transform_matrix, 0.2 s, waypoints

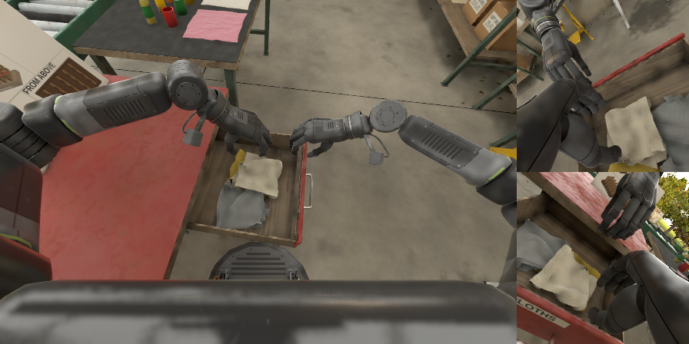R 427 -132 817, 5 28 -96, 14 95 29, 32, tips 15 24 124, 21 70 125, 4 70 125, -13 71 121, -28 73 109. L 400 30 863, 0 2 -100, 0 100 2, 60, tips 15 -9 124, 21 -84 125, 4 -84 125, -12 -85 121, -28 -87 109. Base. Head 0 57. Camera 104 -1 1310, 46 0 -89, 0 -100 0
right matrix: -0.989 0.140 0.051 0.427 0.149 0.947 0.284 -0.132 -0.009 0.289 -0.957 0.817; gripper: 0.032; thumb: 0.015 0.024 0.124; index: 0.021 0.070 0.125; middle: 0.004 0.070 0.125; ring: -0.013 0.071 0.121; little: -0.028 0.073 0.109
left matrix: -1.000 0.002 -0.001 0.400 0.002 1.000 0.015 0.030 0.001 0.015 -1.000 0.863; gripper: 0.060; thumb: 0.015 -0.009 0.124; index: 0.021 -0.084 0.125; middle: 0.004 -0.084 0.125; ring: -0.012 -0.085 0.121; little: -0.028 -0.087 0.109
base: 0.000 0.000 0.000
head: 0.001 1.002

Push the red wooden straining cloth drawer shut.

right matrix: -0.989 0.138 0.059 0.410 0.150 0.924 0.351 -0.152 -0.006 0.356 -0.935 0.814; thumb: 0.015 0.023 0.124
left matrix: -0.999 -0.042 -0.002 0.408 -0.042 0.999 -0.002 0.052 0.002 -0.002 -1.000 0.875; thumb: 0.015 -0.010 0.124
head: 0.004 1.001
